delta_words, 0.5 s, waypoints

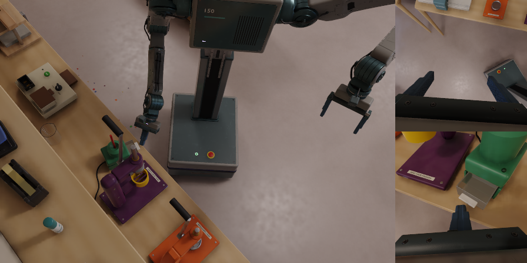R -148 1538 665, -26 71 -66, -93 0 36, 0. L 560 1027 544, -8 93 -35, -79 15 59, 110. Camera 1575, 7 90 43, 100 -7 0

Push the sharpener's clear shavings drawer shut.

R left 29 near 15 tipaway 0 open 1 L right 0 tipaway 0
